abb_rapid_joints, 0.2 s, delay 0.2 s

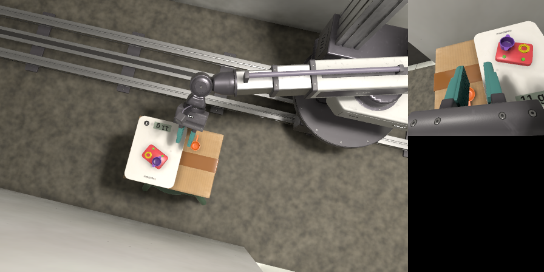R joints 74 89 89 61 -71 100, 367 -573 514, 89 -9 -46, -9 -100 1, 25. Torso joints 127. Base. Camera 524 -472 1665, -16 -4 -99, -22 97 0
MoveAbsJ [74.5,89.0,89.0,61.2,-71.3,99.5], vmax, fine, tool0;
g_MoveTo 25.3;
Set_torso [127.2];
Set_base [0.0,0.0,0.0];

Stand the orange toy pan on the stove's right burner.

MoveAbsJ [77.6,82.1,82.1,62.5,-81.6,94.6], vmax, fine, tool0;
